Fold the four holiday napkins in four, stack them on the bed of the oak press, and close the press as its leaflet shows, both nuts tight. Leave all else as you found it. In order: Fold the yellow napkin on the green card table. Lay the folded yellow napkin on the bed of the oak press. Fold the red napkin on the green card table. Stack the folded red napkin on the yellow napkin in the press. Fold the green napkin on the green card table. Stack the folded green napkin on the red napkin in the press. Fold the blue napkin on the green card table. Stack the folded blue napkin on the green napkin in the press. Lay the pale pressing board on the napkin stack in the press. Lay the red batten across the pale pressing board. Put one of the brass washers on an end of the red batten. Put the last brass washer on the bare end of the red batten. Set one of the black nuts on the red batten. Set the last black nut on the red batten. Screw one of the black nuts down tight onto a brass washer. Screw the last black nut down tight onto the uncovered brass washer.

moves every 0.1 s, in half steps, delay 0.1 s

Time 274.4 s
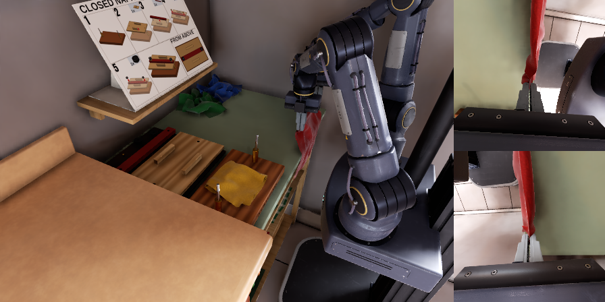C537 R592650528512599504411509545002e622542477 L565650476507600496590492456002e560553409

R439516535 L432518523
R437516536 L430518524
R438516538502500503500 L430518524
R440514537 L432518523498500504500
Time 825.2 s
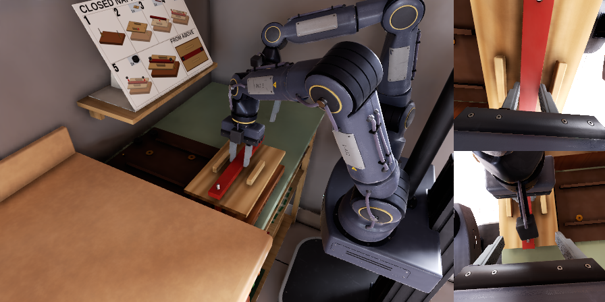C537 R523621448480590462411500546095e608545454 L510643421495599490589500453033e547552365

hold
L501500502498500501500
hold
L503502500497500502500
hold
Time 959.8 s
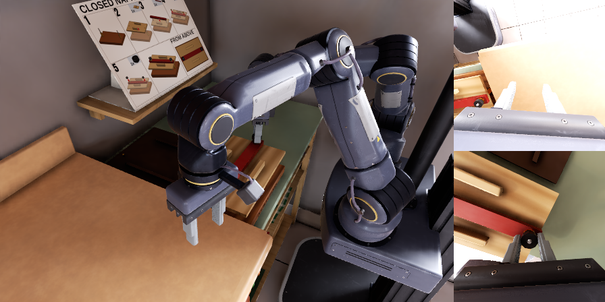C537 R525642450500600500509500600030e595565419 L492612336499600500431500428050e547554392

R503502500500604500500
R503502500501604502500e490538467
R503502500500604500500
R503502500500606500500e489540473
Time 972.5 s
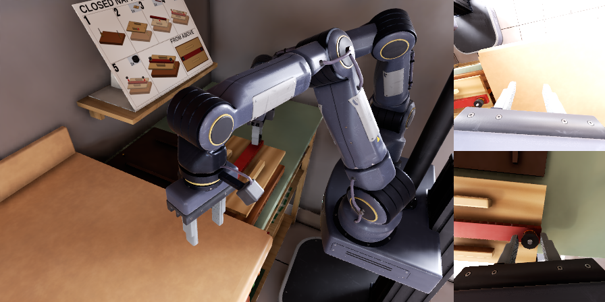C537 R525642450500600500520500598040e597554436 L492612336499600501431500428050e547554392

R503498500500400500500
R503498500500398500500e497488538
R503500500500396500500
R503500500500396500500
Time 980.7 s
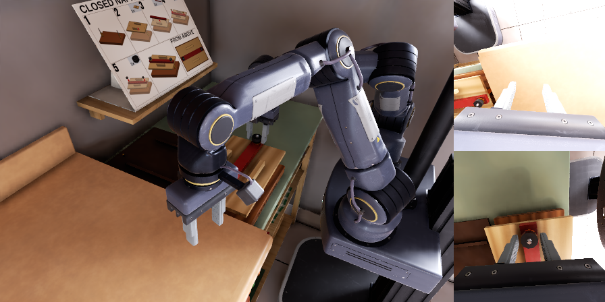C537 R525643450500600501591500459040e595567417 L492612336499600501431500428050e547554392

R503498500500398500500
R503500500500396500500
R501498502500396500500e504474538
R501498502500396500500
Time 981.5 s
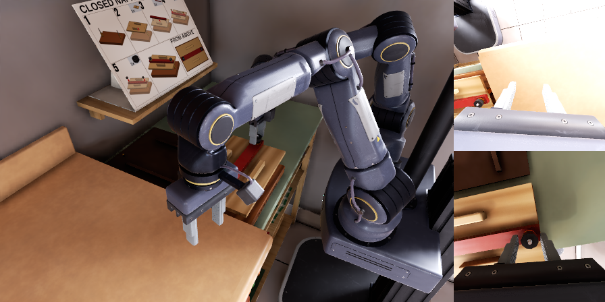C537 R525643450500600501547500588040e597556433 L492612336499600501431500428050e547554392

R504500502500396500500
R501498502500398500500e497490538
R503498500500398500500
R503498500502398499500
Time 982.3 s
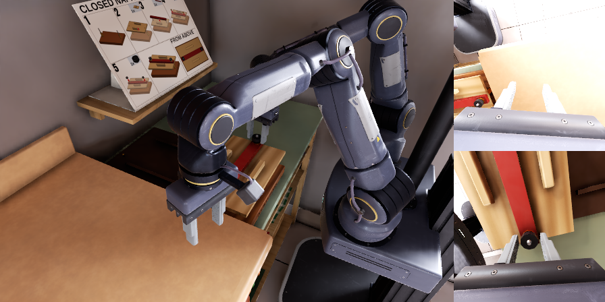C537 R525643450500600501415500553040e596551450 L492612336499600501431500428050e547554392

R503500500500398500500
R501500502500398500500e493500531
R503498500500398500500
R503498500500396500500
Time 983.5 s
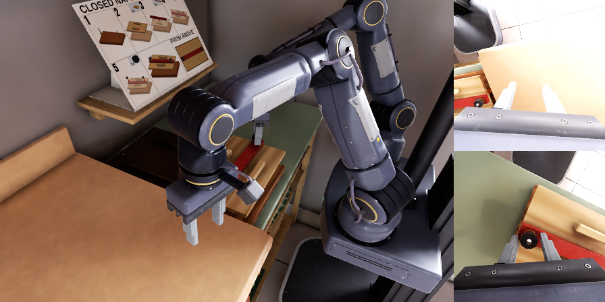C537 R525643450500600501508501400040e593551472 L492612336499600501431500428050e547554392

R503498500500496500500
R503498500500500500496
hold
R503500500498500501496
R503500500498500501496
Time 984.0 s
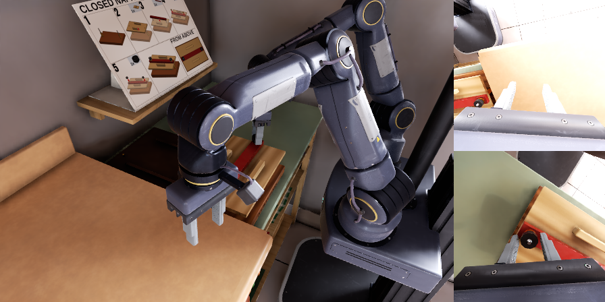C537 R525643450500600501513501401036e593552473 L492612336499600501431500428050e547554392

hold
hold
R503498500500500500496
hold
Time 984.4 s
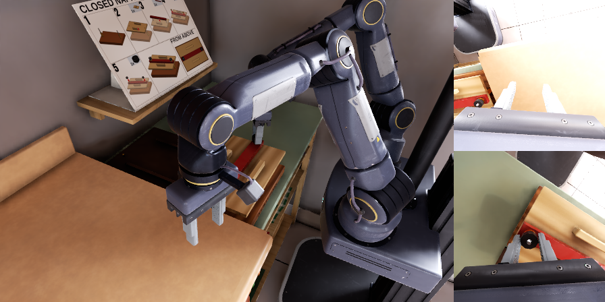C537 R525643450500600500513500401031e593552473 L492612336499600500431500428050e547554392

R503498500500500500496
R503498500500500500505
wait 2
R503498500500546500500
R503498500500590500500
R503498500500610500500
R503498500500610500500
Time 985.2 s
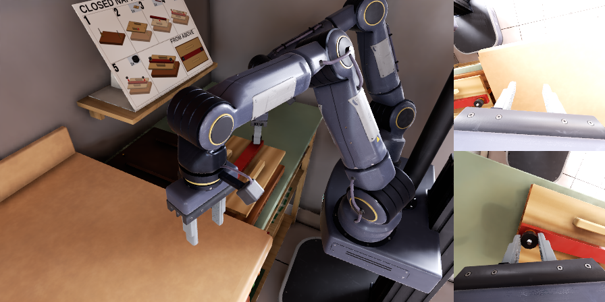C537 R525643450500600500482500402031e593551471 L492612336499600500431500428050e547554392

R503498500500608500500e503496462
R503498500500610500500
R502498499500612500500
R502498499500610500500
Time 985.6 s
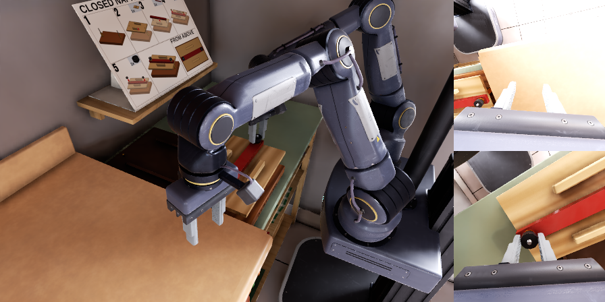C537 R525643450500600500417500444031e595550464 L492612336499600500431500428050e547554392

R502498499500608500500e504500459
R502498499500610500500
R502498499500608500500
R502498499500608500500
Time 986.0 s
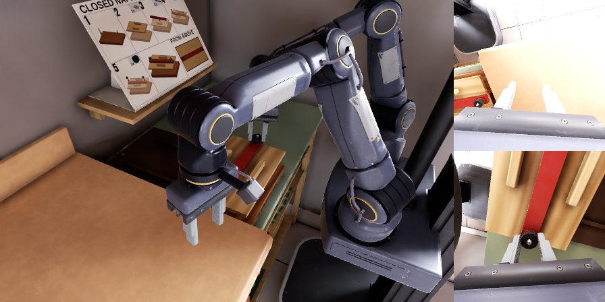C537 R525643450500600500402500521031e596550456 L492612336499600500431500428050e547554392

R502498499500610500500e503506455
R502498499500612500500
R502498499501608502500
R502498499501602502500
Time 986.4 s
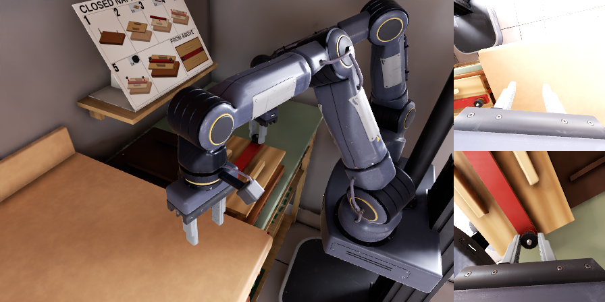C537 R525643450500600500447500585031e596551448 L492612336499600500431500428050e547554392

R502498499500564500500
R502498499500524500500
hold
hold
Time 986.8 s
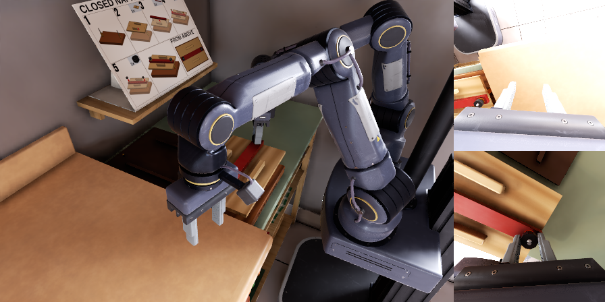C537 R525643450500600500493500600031e597552443 L492612336499600500431500428050e547554392

R502498499500536500500e498508478
R502500499500576500500
R502500499501594502500
R502500499501596502500
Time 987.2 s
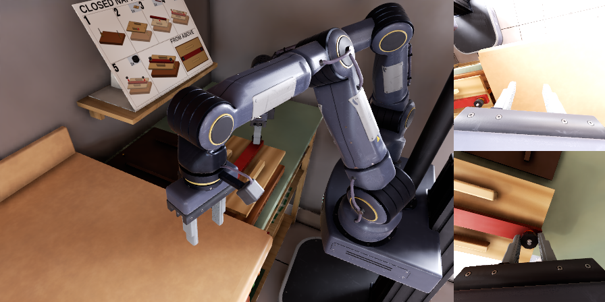C537 R525643450500600500520500598031e597553439 L492612336499600500431500428050e547554392

R502500499500596500500e497520457
R503500500500596500500
R503500500500596500500
R503500500500596500500
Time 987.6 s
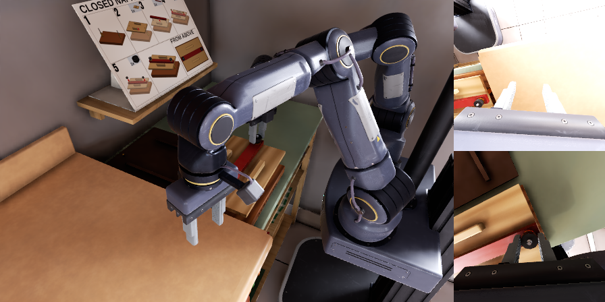C537 R525643450500600500579500562031e597557431 L492612336499600500431500428050e547554392

R503500500500598500500e494528459
R503500500501596502500
R503500500501594502500
R503500500500596500500e493530465
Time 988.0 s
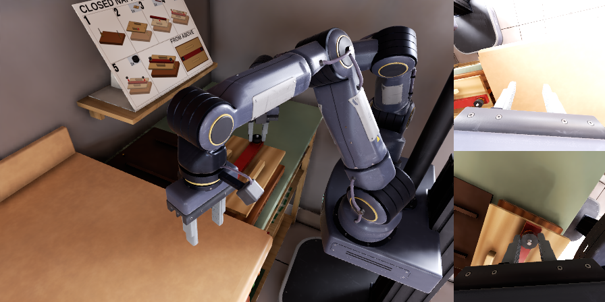C537 R525643450500600501600500497031e596562423 L492612336499600500431500428050e547554392

R503500500498598501500
R503500500501592502500
R503500500501558502500
hold
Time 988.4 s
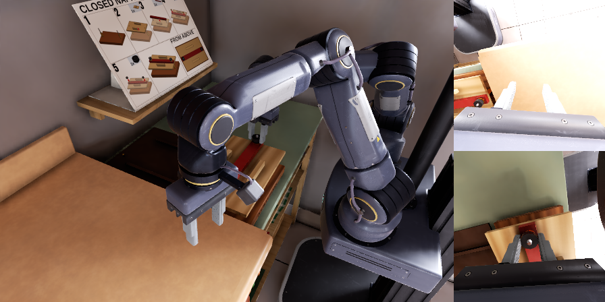C537 R525643450500600500575500434031e594568416 L492612336499600500431500428050e547554392

hold
hold
R503500500500500500510
R503500500500500500509
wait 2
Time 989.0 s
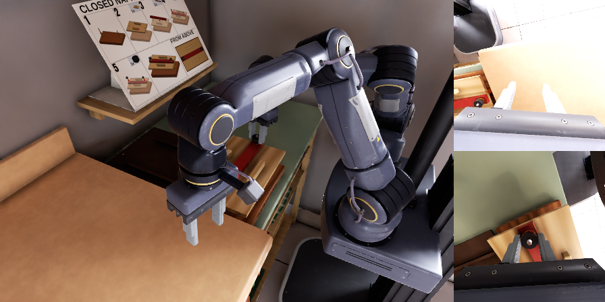C537 R525643450500600501568500427031e594569416 L492612336499600501431500428050e547554392

hold
hold
R501498502500476500500
R501498502500436500500e503484518
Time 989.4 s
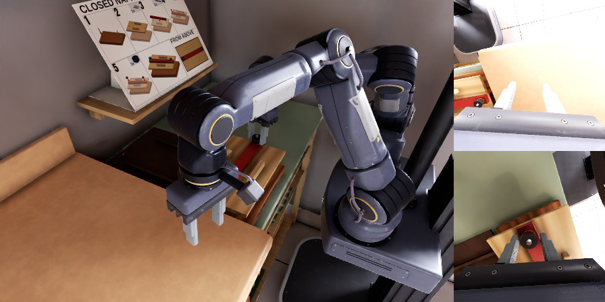C537 R525643450500600501570500428040e594569415 L492612336499600501431500428050e547554392

R501498502500406500500
R503498500500394500500
R503498500500394500500e505470536
R504498502500396500500
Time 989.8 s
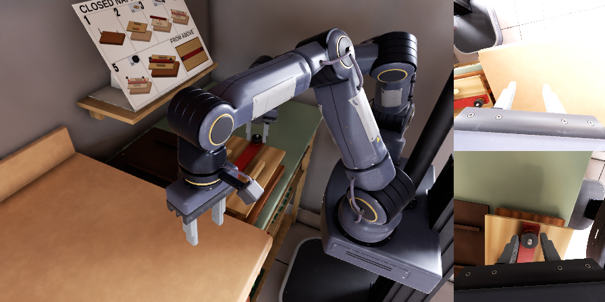C537 R525643449500600501599500488040e595563421 L492612336499600500431500428050e547554392

R504498502500394500500e503476536
R503498500500394500500
R503500500500392500500
R501498502500392500500
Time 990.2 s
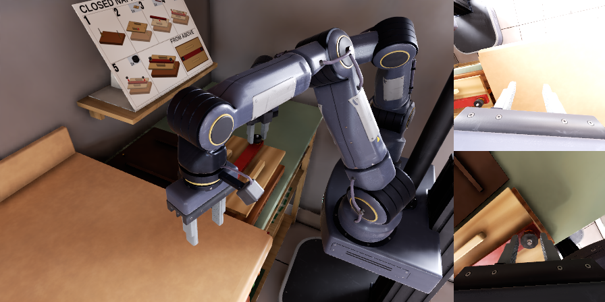C537 R525643450500600501580500560040e597558429 L492612336499600501431500428050e547554392

R501498502500396500500e499484541
R503498500500396500500
R503498500500396500500
R503498500500396500500e495488539
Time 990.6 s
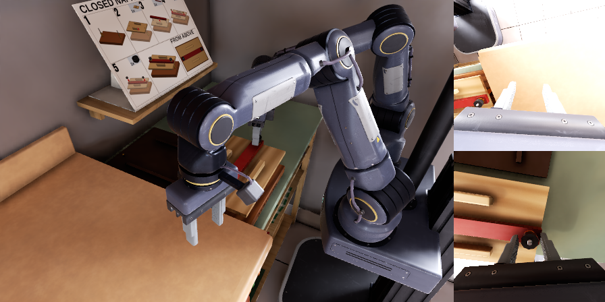C537 R525643450500600500514500599040e597554439 L492612336499600501431500428050e547554392

R503498500500396500500
R503498500500394500500
R502500503500392500500
R501500502500394500500e494496535
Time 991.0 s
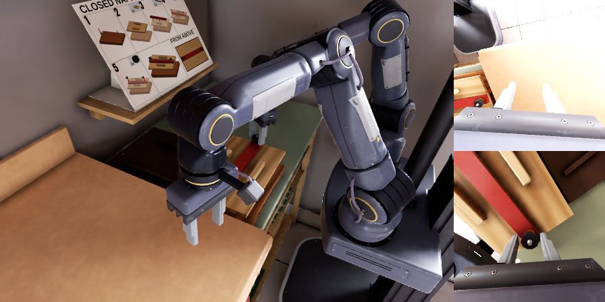C537 R525643450500600500442500581040e597551448 L492612336499600501431500428050e547554392

R503498500502394499500
R503498500500396500500
R503498500500394500500
R503498500500394500500
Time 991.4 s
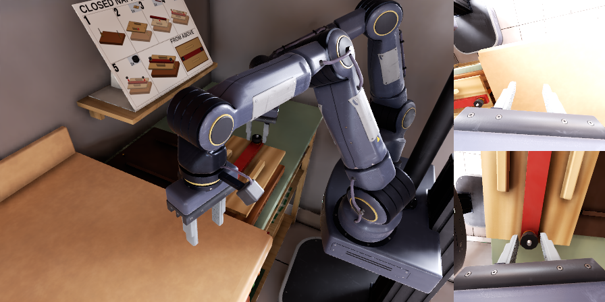C537 R525643450500600500402500518040e596550456 L492612336499600501431500428050e547554392

R503498500500394500500e495500529
R503500500500392500500
R503500500500392500500
R501498502500392500500
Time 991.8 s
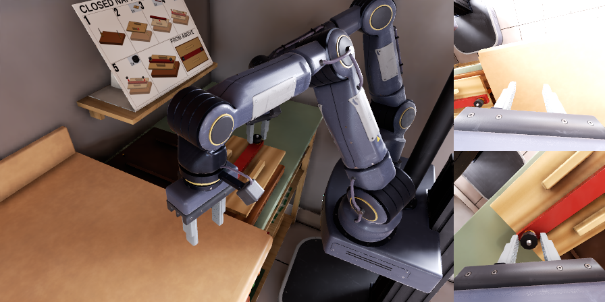C537 R525643449500600501417500444040e595550463 L492612336499600501431500428050e547554392

R502498503500416500500
R503498500500458500500
hold
hold
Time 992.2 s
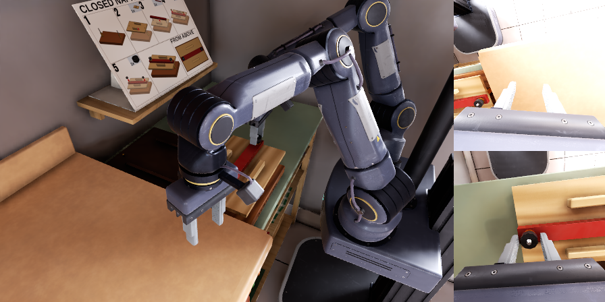C537 R525643450500600501453501412040e594551469 L492612336499600501431500428050e547554392

R503500500498502501460
hold
R504498502500500500500
hold
hold
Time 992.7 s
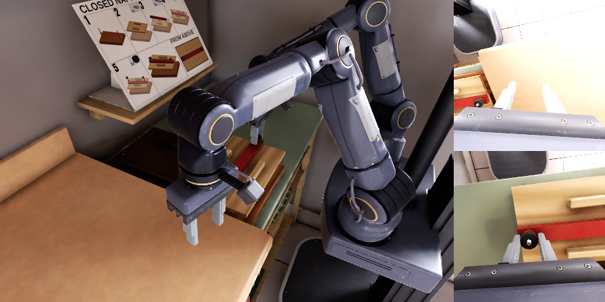C537 R525643450500600500452500412029e594551469 L492612336499600500431500428050e547554392

hold
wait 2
R502498499500544500500e503500480
R502498499500588500500
R502498499500610500500
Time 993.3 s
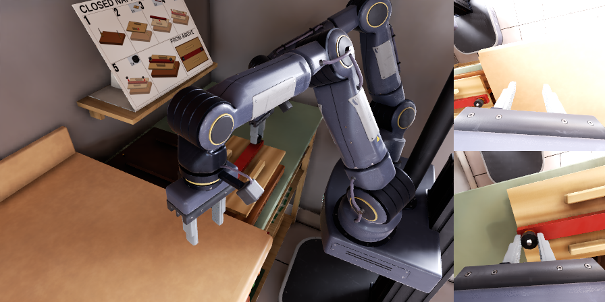C537 R525643450500600500435500424029e594550468 L492612336499600500431500428050e547554392

R503498500500612500500e503496462
R503498500500610500500
R503498500501608502500
R503498500501610502500
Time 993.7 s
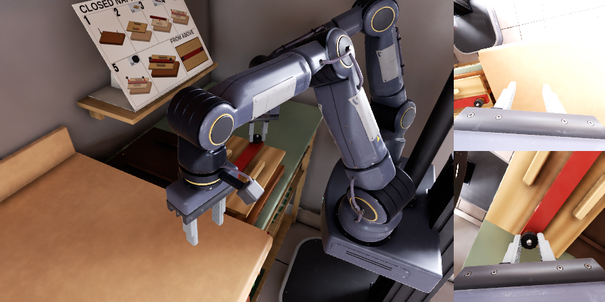C537 R525643450500600500400500493029e595550460 L492612336499600501431500428050e547554392

R503498500501604502500e504504459
R502498499500564500500
hold
R503498500501504502500
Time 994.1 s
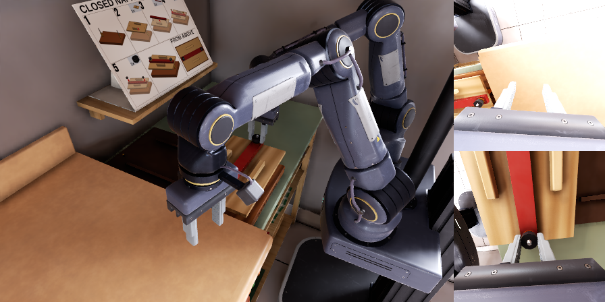C537 R525643450500600500414500550029e596550453 L492612336499600500431500428050e547554392

hold
hold
R503498500498542501500
R503498500498580501500
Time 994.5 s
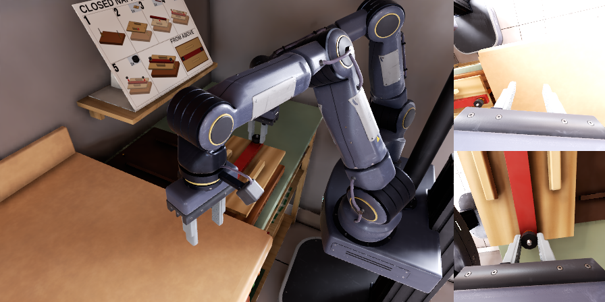C537 R525643450500600501415500553029e596550453 L492612336499600500431500428050e547554392

R502498499501562502500
R502498499501524502500
hold
hold
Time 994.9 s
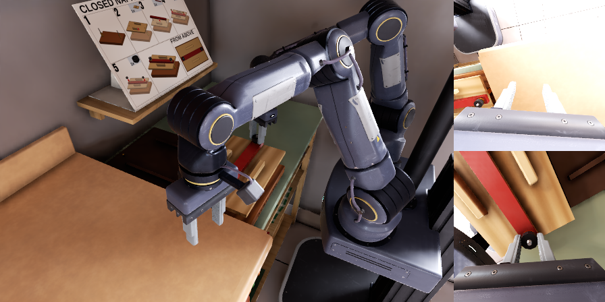C537 R525643450501600500441500580029e596551449 L492612336499600500431500428050e547554392

R503498500500532503500e501504482
R503498500500560503500
R503498500501546502500
R503498500501518502500
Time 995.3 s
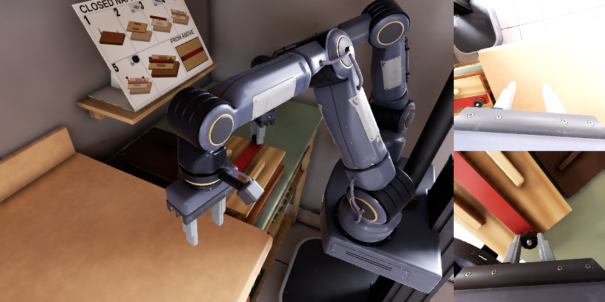C537 R525643450500600500463500593029e596551446 L492612336499600500431500428050e547554392

hold
hold
R503498500501532502500
R502498499501560502500
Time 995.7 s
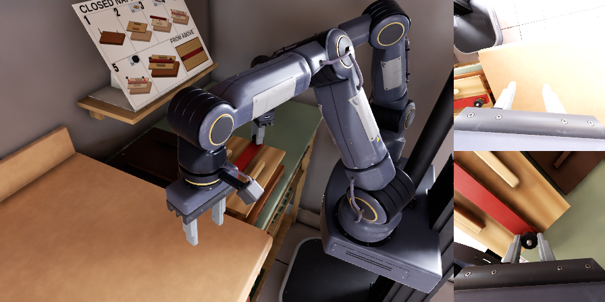C537 R525643450501600500469500595029e596552445 L492612336499600500431500428050e547554392

R502498499501548502500
hold
hold
hold
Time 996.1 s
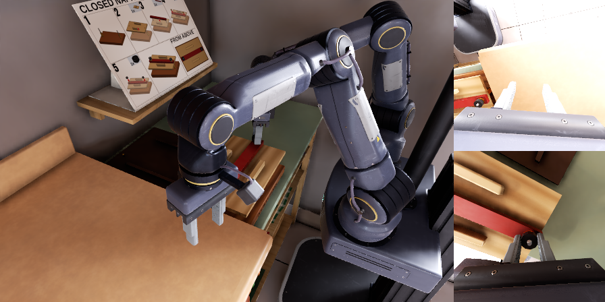C537 R525643450500600501495499600029e596552442 L492612336499600500431500428050e547554392

R503498500498514501500
R503498500498526501500
R503498500500532500500e500506480
R503498500500532500500
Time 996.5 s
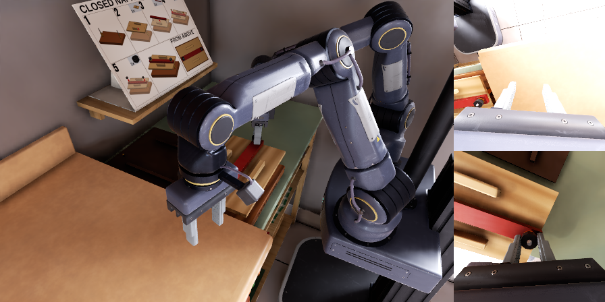C537 R525643450500600500505500600029e597553442 L492612336499600500431500428050e547554392

R503498500500522500500
hold
hold
R503498500500516500500
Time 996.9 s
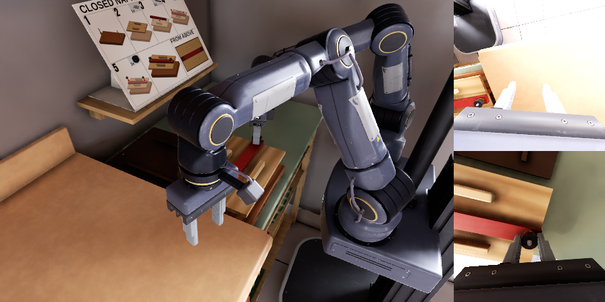C537 R525643450500600500516500599029e597553439 L492612336499600500431500428050e547554392

R503498500500524500500
R503498500500520500500
hold
hold
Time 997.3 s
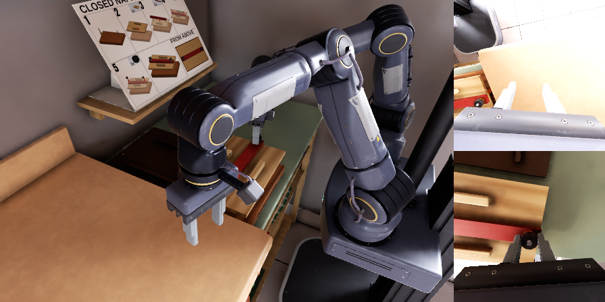C537 R525643450500600500525500597029e597554438 L492612336499600500431500428050e547554392

R503498500500514500500
R503498500500522500500
R503498500500518500500
hold
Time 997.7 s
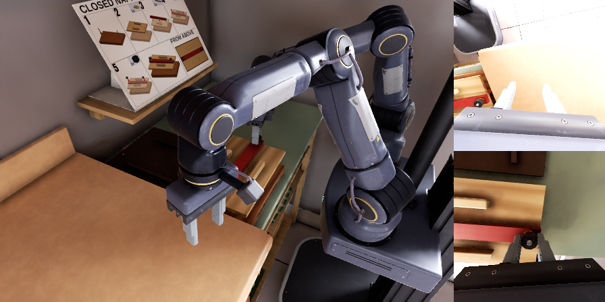C537 R525643450500600500532500595029e596554438 L492612336499600500431500428050e547554392

hold
R503498500500512500500
R503498500500518500500
R503498500500516500500
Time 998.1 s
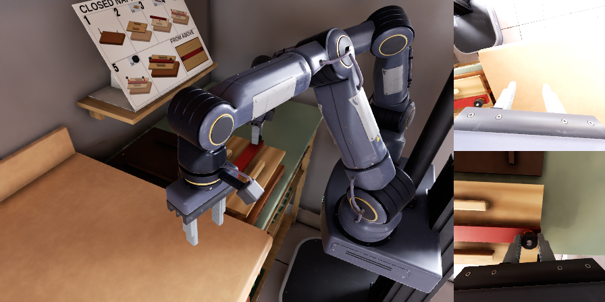C537 R525643450500600500535499594029e596554437 L492612336499600500431500428050e547554392

hold
hold
R503498500500512500500
R503498500501516502500
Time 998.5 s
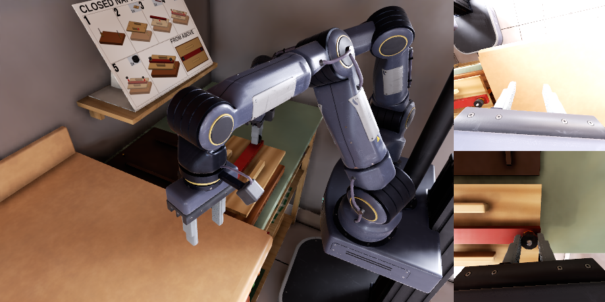C537 R525643450500600500538499592029e596554437 L492612336499600500431500428050e547554392

R503498500501514502500
hold
hold
R503498500498512501500
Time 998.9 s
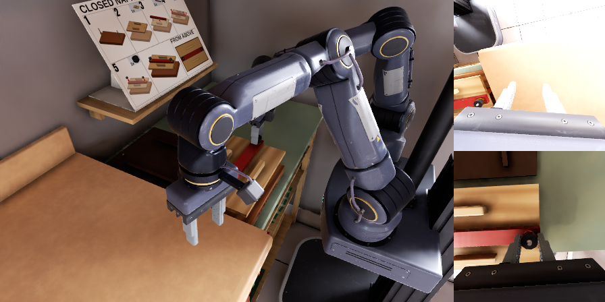C537 R525643450500600501543499590029e597554436 L492612336499600500431500428050e547554392

R503498500498516501500
hold
hold
R502498499500506500530
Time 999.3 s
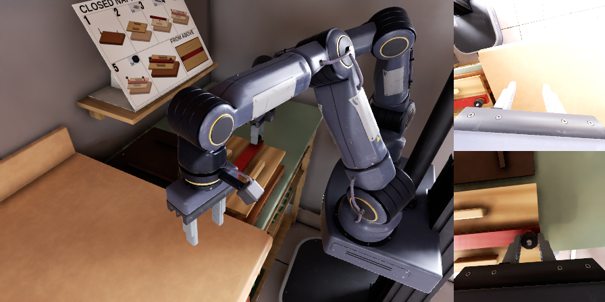C537 R525643450500600500547500588029e597555436 L492612336499600500431500428050e547554392

hold
hold
hold
hold
hold
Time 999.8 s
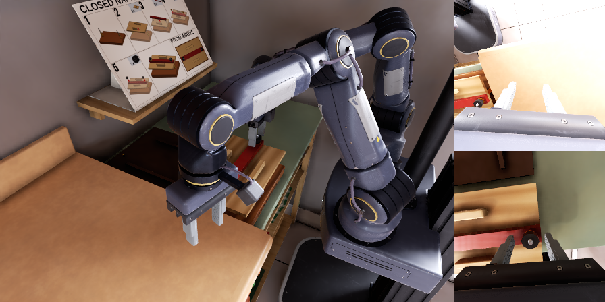C537 R525643449500600501549500587059e597555436 L492612336499600501431500428050e547554392

hold
hold
R504476502
R504452502
R503440500e516490505
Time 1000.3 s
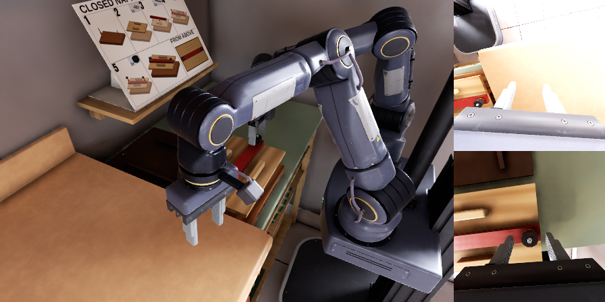C537 R525640450500600500549500587059e597554436 L492612336499600501431500428050e547554392

R504442505e514492505
R520450523500498500500e522484516
R539458543500496500500e535476529
R549464553499494498500e540474535
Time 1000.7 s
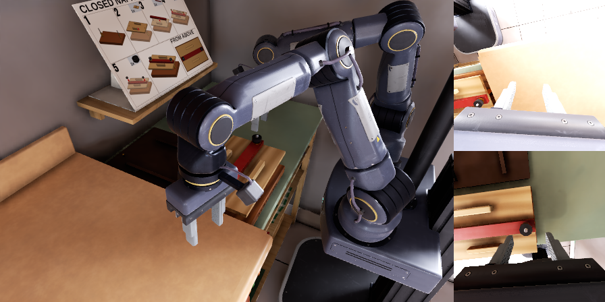C537 R528629453500600501549500587059e602551438 L492612336499600501431500428050e547554392

R549464553499494498500e541474537
R548464552500494500500e543476535
R549466553500494500500e544478537
R557476554500488500500e550480542
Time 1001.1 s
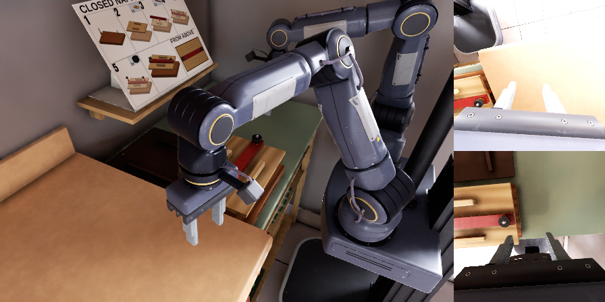C537 R537621464500600500545500589059e611546446 L492612336499600501431500428050e547554392

R567486554500480500500e561480549
R572490553500478500500
R573490555500478500500
R573490555502478499500
